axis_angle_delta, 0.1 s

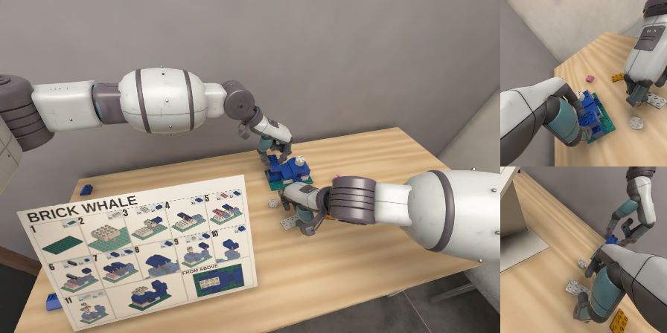R 570 -53 34, -1 0 -100, 80 60 -1, 22, tips 24 28 133, 25 88 135, 8 54 93. L 733 30 103, 0 0 -100, -40 92 0, 13, tips 21 -35 153, 23 -81 154, 9 -56 78. Base. Head 11 46. Camera 226 14 595, 68 13 -72, 19 -98 0

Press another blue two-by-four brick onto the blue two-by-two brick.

right position: 0.0 0.0 0.0; thumb: 0.0 0.0 0.0; index: 0.0 0.0 0.1; middle: -0.1 0.0 0.0
left position: 0.2 -0.2 -1.7; rotation: -0.50 -0.78 0.38 0.8; gripper: 0.0; thumb: 0.3 -2.1 -0.6; index: 0.3 2.0 -0.6; middle: 0.0 0.0 0.0
base: 0.0 0.0 0.0
head: -0.1 0.1
